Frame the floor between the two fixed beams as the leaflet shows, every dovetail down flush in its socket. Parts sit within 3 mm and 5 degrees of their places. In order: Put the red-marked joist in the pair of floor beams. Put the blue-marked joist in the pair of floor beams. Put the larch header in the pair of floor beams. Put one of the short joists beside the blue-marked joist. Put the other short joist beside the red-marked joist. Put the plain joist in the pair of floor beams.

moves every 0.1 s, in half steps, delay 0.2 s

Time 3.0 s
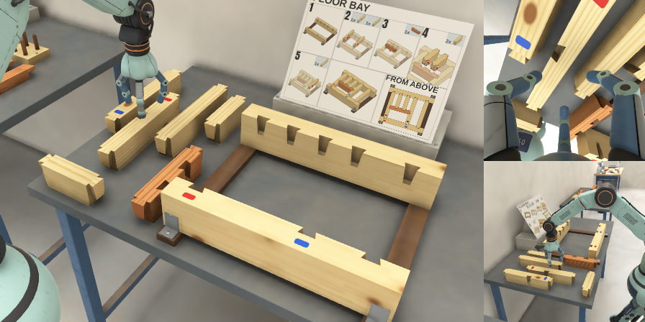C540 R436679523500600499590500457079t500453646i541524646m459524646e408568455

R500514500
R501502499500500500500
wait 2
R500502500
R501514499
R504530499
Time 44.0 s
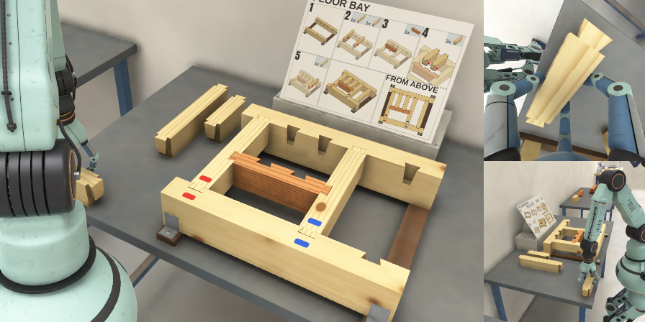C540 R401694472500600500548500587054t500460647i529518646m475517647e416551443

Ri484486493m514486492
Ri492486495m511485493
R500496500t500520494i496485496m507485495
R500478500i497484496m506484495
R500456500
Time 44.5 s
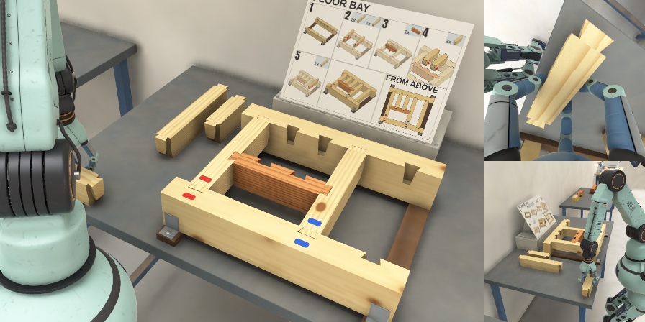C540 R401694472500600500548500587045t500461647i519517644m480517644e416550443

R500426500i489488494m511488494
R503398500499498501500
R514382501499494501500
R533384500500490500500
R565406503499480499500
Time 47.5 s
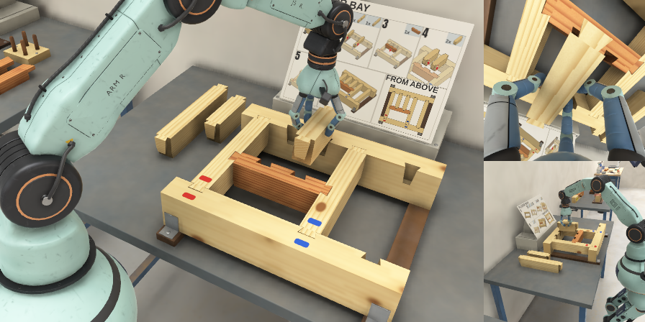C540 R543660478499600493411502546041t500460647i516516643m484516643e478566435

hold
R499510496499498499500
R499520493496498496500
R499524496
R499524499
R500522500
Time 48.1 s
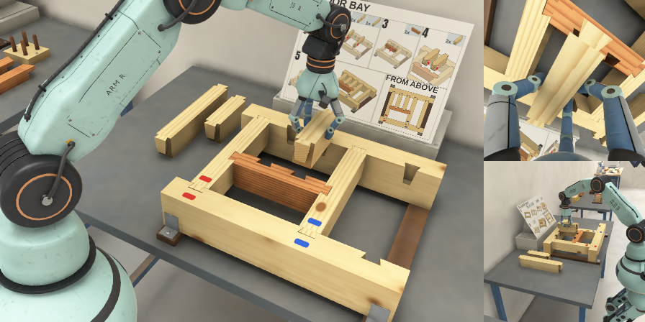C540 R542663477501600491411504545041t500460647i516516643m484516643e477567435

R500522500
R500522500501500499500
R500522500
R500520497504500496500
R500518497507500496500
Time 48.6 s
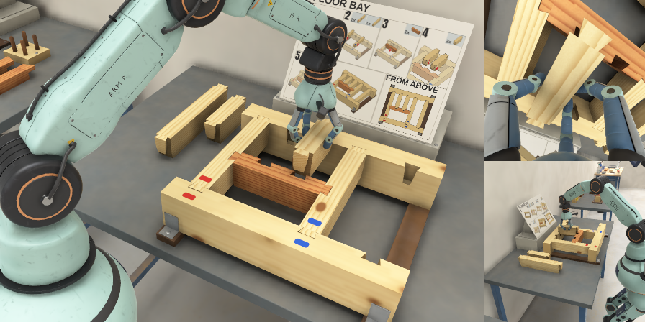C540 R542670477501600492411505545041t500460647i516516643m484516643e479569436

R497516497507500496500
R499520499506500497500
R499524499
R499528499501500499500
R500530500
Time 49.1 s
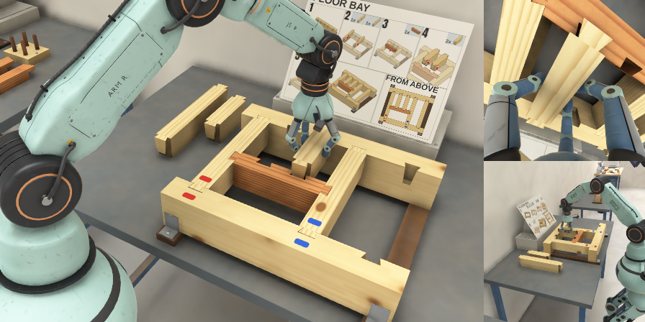C540 R542675477504600497411505545041t500460647i516516643m484516643e479568436

R500526500
R500520500
R500516500
Rm506487495
R500504500
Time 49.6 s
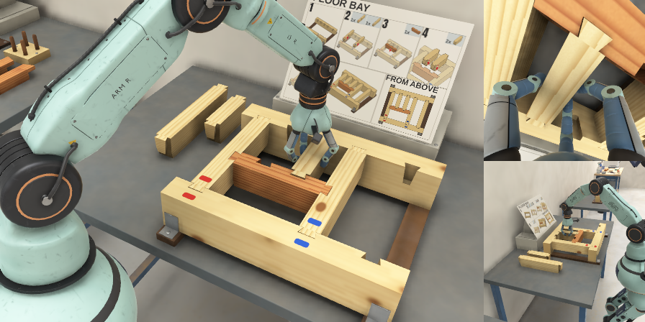C540 R542683477504600497411505545041t500460647i516516643m484516643e481571437

Ri493489495m507489495
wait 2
Rt500519495i495493497m504491497
R500502500t500508498i506500502m492497502
Rt500496500i520507504m479505504
Rt500491500i525510504m475508504
Rt500491500i524509502m477509502
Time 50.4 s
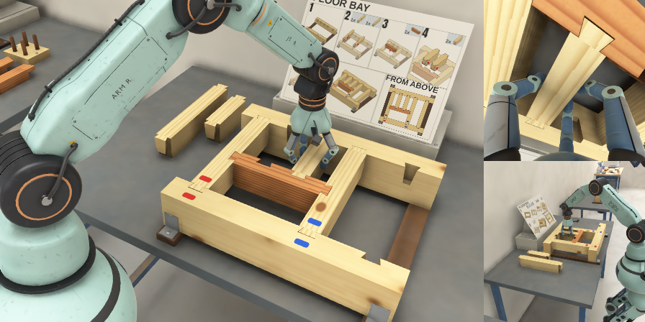C540 R542683477505600497411505545049t500459647i521519644m478518645e481571437

Ri512503500m487505500
Rt500498500m496501500
R500496500i500498500
R500478500t500501500
R497456503
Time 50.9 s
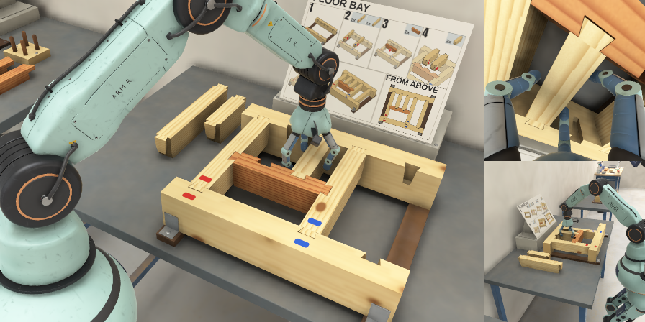C540 R542683477504600497411505545083t500451647i543525646m457525647e481571437

R485434516m501500500
R470424536t500497500i503502500m498501500
R446446566500500503500
R426480590i502501500
R418496603500502503500
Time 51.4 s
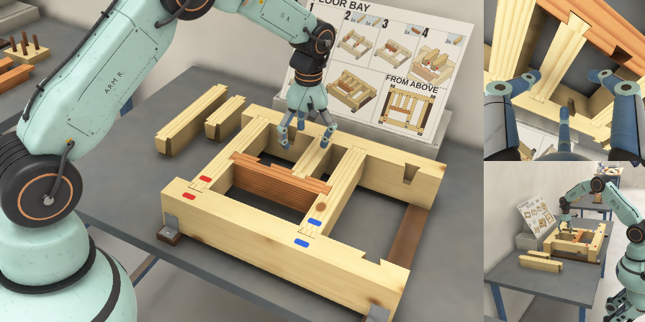C540 R534667488504600497411504545086t500449647i544526647m456525647e474565437

R415498606503502503500
R415500603
R417500601503500503500
R417500604501500504500
R415502606
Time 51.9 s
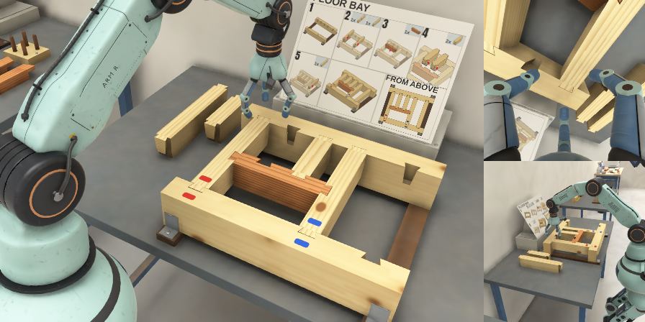C540 R513667513502600498411503546087t500448647i544526647m455526647e465569450

R417510604503502503500
R421522597
R435544579503500503500
R455564555
R478564529
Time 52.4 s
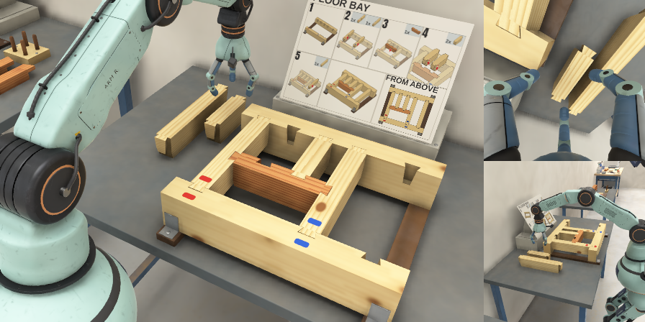C540 R492672540500600499412501547087t500448647i544526647m455526647e457583464

R492548512
R500526503
R500510500
hold
hold
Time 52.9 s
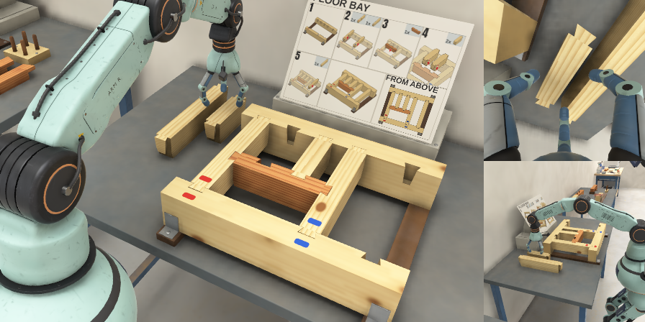C540 R488683544500600500412500547087t500448647i544526647m455526647e457591468

hold
R500516497
R500534497
R499544499
R500544500501500499500t500506500i495497500m505497500
R500536500t500512500i490494500m510494500
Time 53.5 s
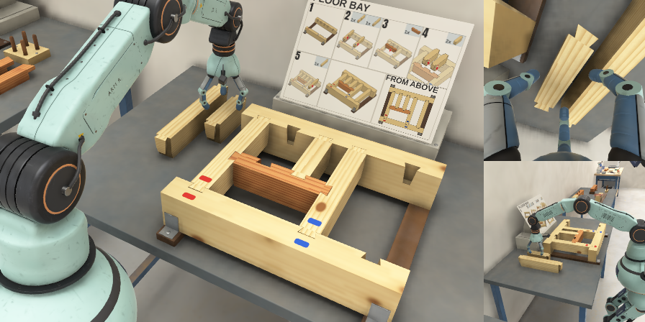C540 R488689543499600500412500547087t500448647i544526647m455526647e457593469

R500526500t500512500i490494500m510494500
R500514500t500512500i490494500m511494500
Rt500509500i490494500m511494500
R500500500t500499500i499500500m511494500
Rt500498499i502501499m511493499
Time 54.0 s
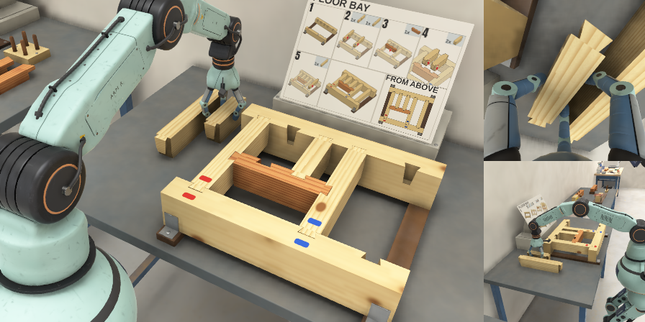C540 R488695543500600500412500547062t500461647i533520647m467520647e458596470

Rt500510497i492494497m506494497
Rt500519495i483489494m512491493
Rt500524493i477486491m516488490
Ri484487494m515486492
Rt500523493i492487496m510486494
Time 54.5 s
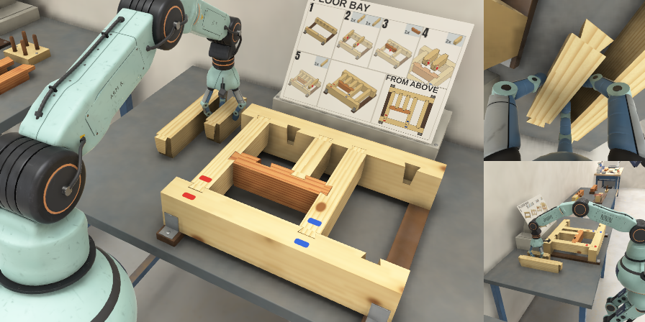C540 R488695543500600500412500547049t500461647i524518645m478518645e458596470

Rt500522494i497487497m506485496
R500496500i497486497m505485496
R500480500
R500458500i497485497m504484496
R500428500
R500402497t500523493i498486496m502483496
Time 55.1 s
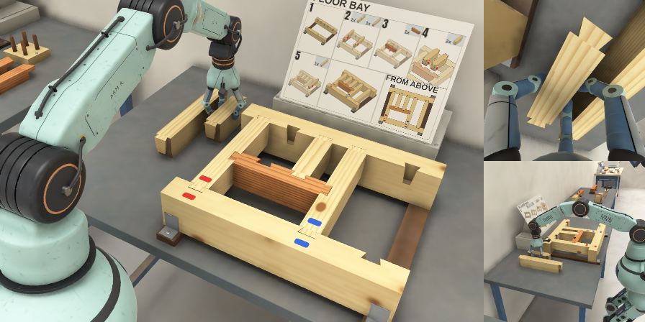C540 R488691544500600500412500547044t500460647i519516644m482516644e457593469

R502386490
R505384476499500501500i499486497m501484497
R515400445496500501500
R525428415i501485497m501483496
R531458395496500501500
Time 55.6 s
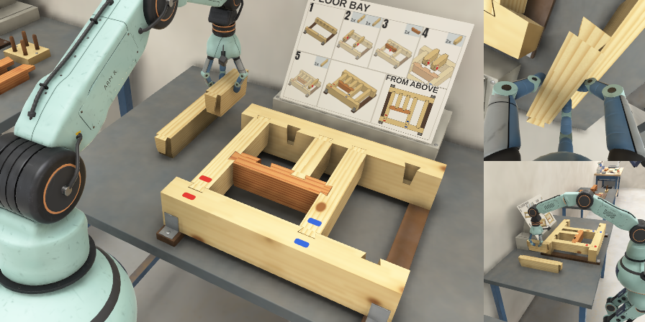C540 R490663537500600499412500547044t500460647i519515644m481516644e456577461

R537482384494500503500
R546496384493500501500i502485498m500484497
R557500390
R572500398494500500500
R583500410
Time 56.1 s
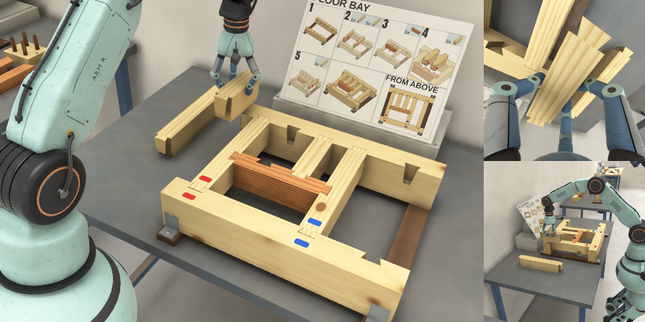C540 R499657510499600496412501547044t500459647i520515644m481515644e458559443

R584502425496500501500
R574504445
R555512463
R531518477
R513512491
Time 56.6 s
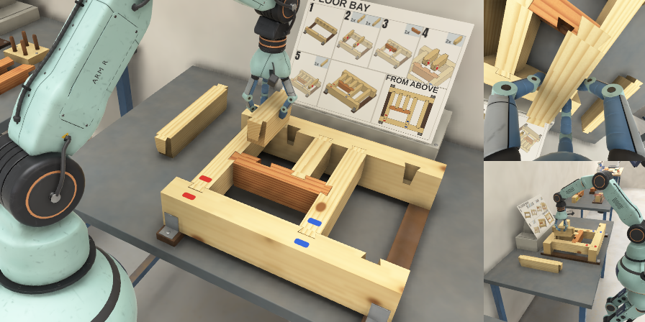C540 R521659489498600494412501547044t500459647i520514644m482515644e466559437

R503502497499500499500
R500498500
hold
hold
R501508501497500497500
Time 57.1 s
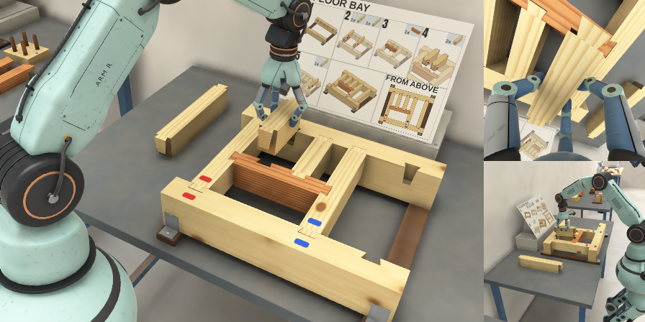C540 R523660488498600494412501547044t500459647i520514644m482515644e467560437

R504518502496500496500t499525492i503485497
R501522501
R500522500
R501522499
R501522499
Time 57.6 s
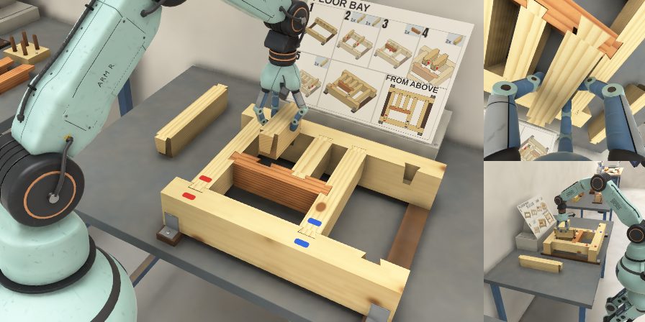C540 R523666488500600492412504547044t500459647i521514644m482515644e468562439

R499522499501500499500
R499520499
R499518499504500496500
R499518499507500496500
R499518496507500496500
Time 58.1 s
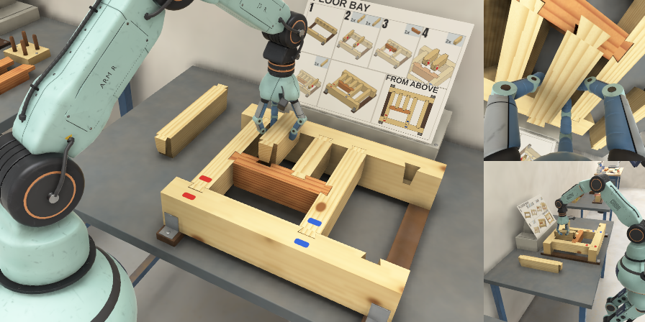C540 R523671488501600494412504547044t500459647i520514644m482515644e469563440

R500520497506500497500
R499524499
R500528500
R500528500
R500526500
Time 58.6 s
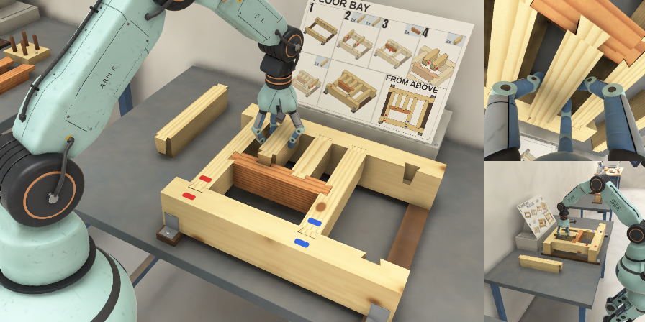C540 R523678487503600498412504547044t500459647i521514644m482515644e470564440

R500522500
R500516500
R501510499
hold
hold
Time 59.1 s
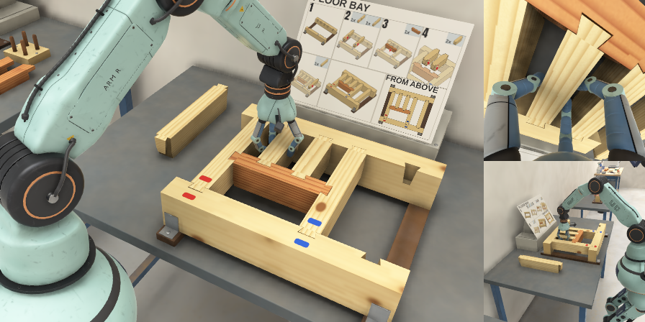C540 R523683487503600498412504547044t500459647i520515644m482515644e471566441

R501504499t500513497i499496499m501495499
Rt500499500i499500500m500499500
Rt500498500i502501500m498501500
R500502500t500496500i505501500m496501500
Rt500490500i516506502m483507502
Rt500488500i523509502m475510502
Rt500495500i518508502m479508502
Rt500503500i509504501m490503501
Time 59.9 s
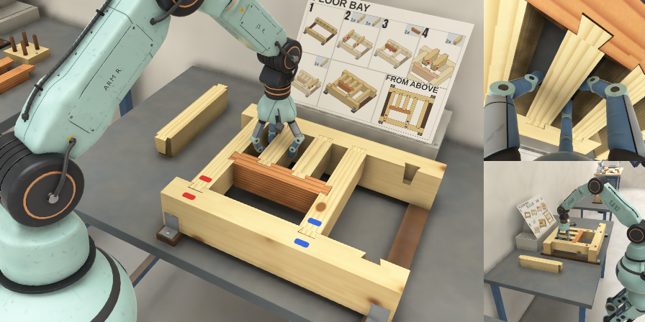C540 R523683487503600498412504547071t500448647i534521646m468522646e471566441

R500494500i502501500
R500478500m500499500
R496456504
R481436515
R463432534t500495499i504502500m496502500
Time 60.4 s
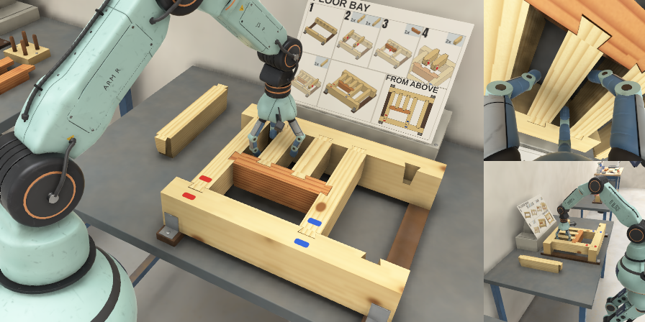C540 R523680487503600498412504547082t500451647i542525646m458525647e470564440

R437454558
R418476579501498501500m496502500
R409492584t500499500
R406498587
R407500585501500504500
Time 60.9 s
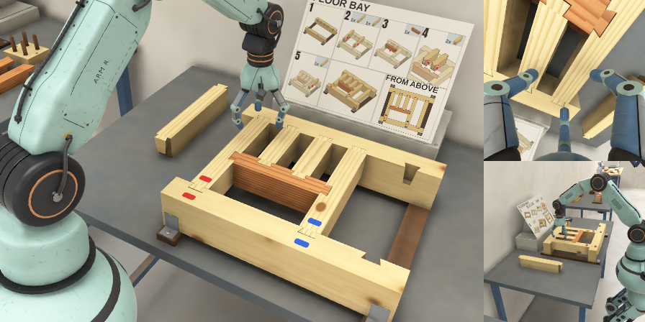C540 R505667504503600498412504546091t500446646i546526646m454527647e460560444

R409500587
R410502586
R407506585503498503500
R409516584
R418530576
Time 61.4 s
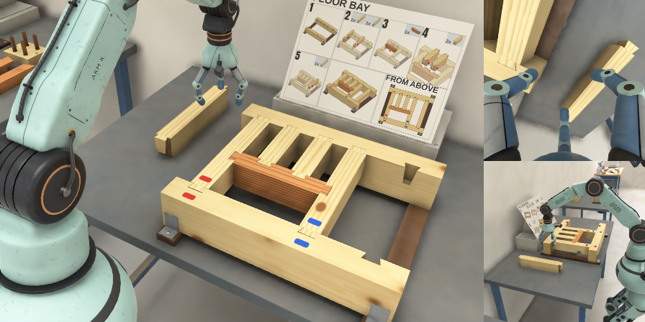C540 R483667526502600498411502546091t500446646i546527646m454527647e450567456

R438552560
R460564539
R482556516
R496540504
R500522500
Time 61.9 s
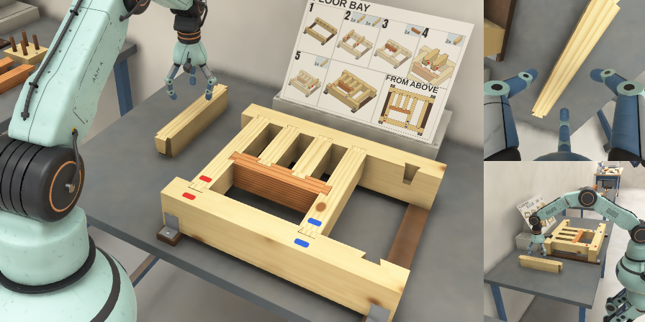C540 R466679542501600499411501546091t500446646i546527646m454527647e445579466

R500506500503500500500
hold
hold
hold
R501516501
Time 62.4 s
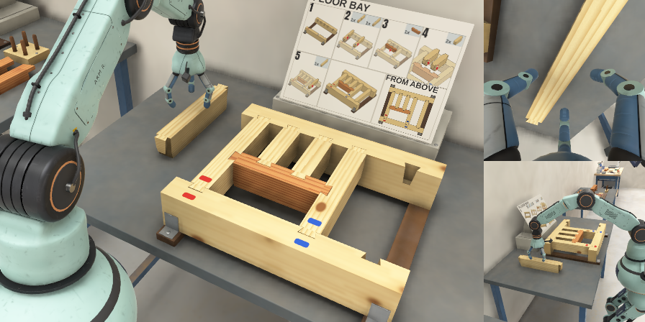C540 R465683542501600500411501546091t500446646i546527646m454527647e446580467

R500532503500500503500
R500542503
R500542500t500506500i494497500m505497500
R500536500t500512500i489494500m510494500
R500526500t500512500i489494500m510494500
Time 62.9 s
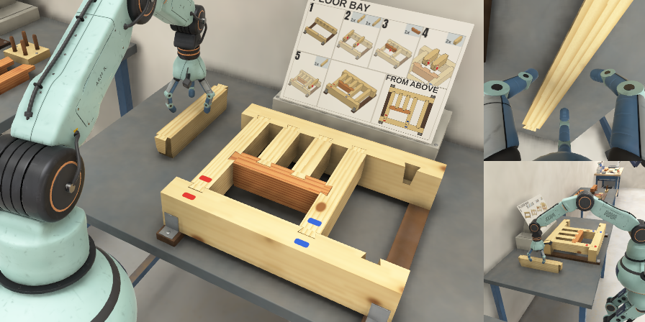C540 R465691542499600500411499546089t500448646i545526646m454527647e447584469

R500512500t500512500i490494500m510494500
Rt500512500i490494500m510494500
Rt500499500i490494500m510494500
R500502500i502500500m511494500
Rt500502499i500499500m507494500
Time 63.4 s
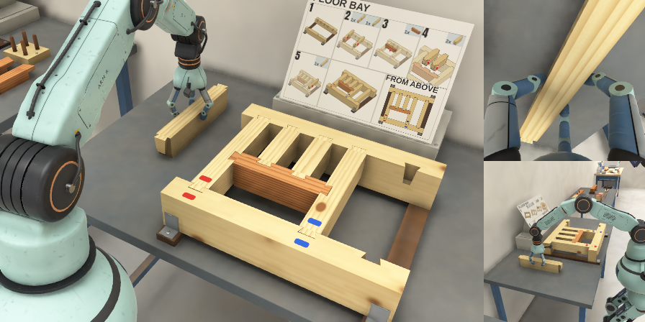C540 R465694542499600500411499546060t500461647i531519647m468520647e447586470

Rt500512498i494495498m504496498
Rt500518496i483489494m513491493
Rt500522494i478486491m519487490
Ri483487492m517486491
Rt500522493i491487495m509486494
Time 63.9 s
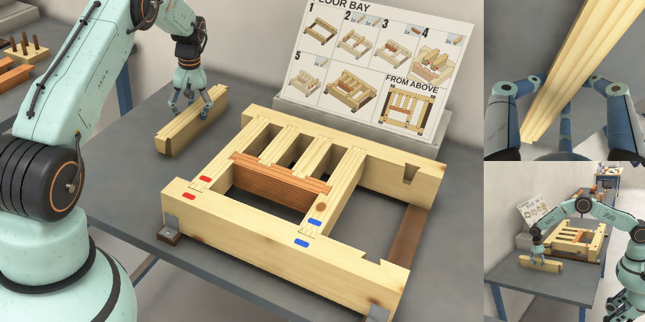C540 R465695542499600500411499546046t500461647i521517644m480517644e447586470

R500496500t500521494i496487496m504486496
R500478500i497486496m504485496
R500454500
R500422500i497485496m503485496
R500394497
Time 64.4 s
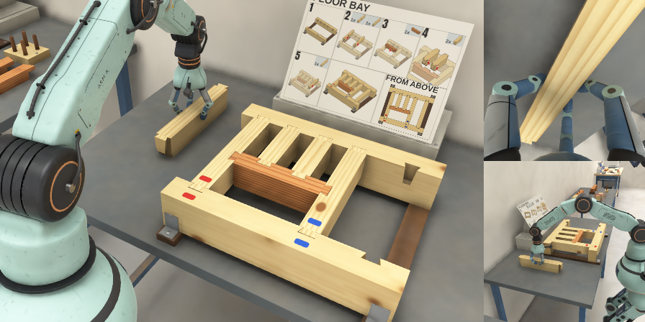C540 R465690542499600500411499546043t500460647i518516644m483516643e447584469

R507376490t500522493i498485496m502484496
R521378478
R547398457i499485497m501484497
R571426435499500499500
R587454420500500497500i500486497m500485497
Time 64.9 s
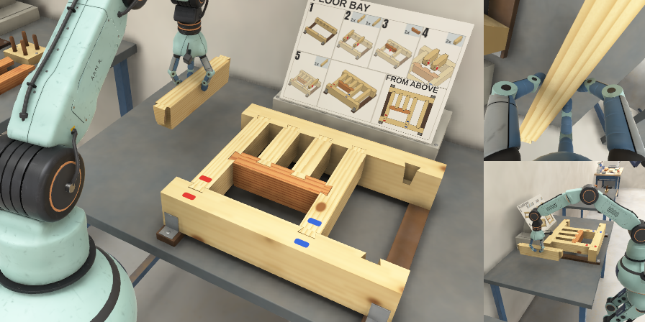C540 R469664539499600501411499546043t500459647i518515643m483515643e447569459

R593476412
R594492410t500524493i501486498m499484497
R594496413500500497500
R596498412i502485498
R596496412500500497500
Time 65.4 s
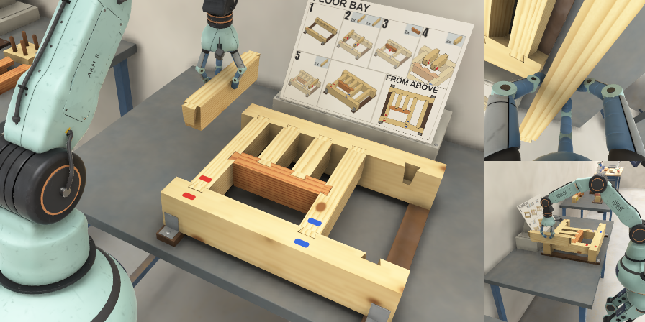C540 R495656514501600502411500546043t500459647i519515644m482514644e454558444

R597496410500502497500t500523494i489490494m509491494
R594496410500502497500
R594496410500500497500
R594496413500500497500i492488494m507488495
R596498412500500497500
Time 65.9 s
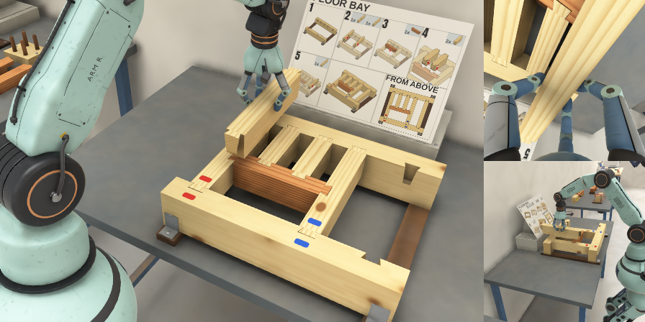C540 R518656492502600503411500546041t500460647i516516644m484516643e463555433

R596498412500500497500
R594496413500500497500
R596496412i494487495m505487495
R594496410502502496500
R594498410
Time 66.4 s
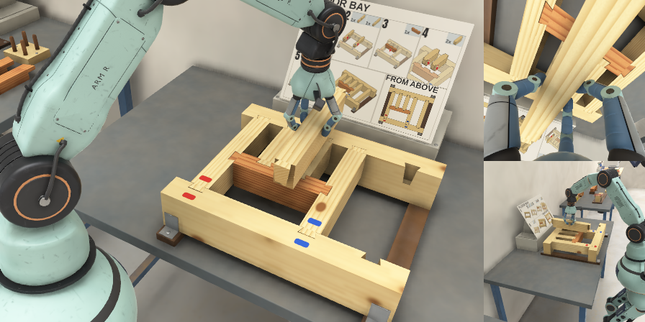C540 R547655465503600504411501546041t500460647i516516643m484516643e475558425

R594496410
R594498413500500497500
R584500423t500522493i495486495m505486495
R571502435
R550508454
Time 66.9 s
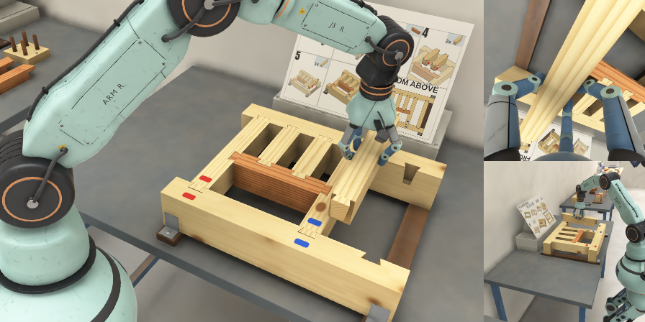C540 R570655443504600505412501547041t500460647i516516643m484516643e489567415

R529514473
R513510488i496486495m504486496
hold
R500496500
R500496500499500499500i493490495m507490495
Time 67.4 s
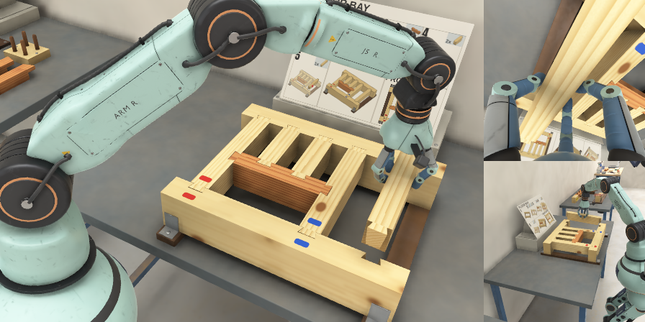C540 R580658434504600505412502547041t500459647i516515643m484515643e495573412

hold
hold
R501510501500498497500
R504522504499498496500
R503524503
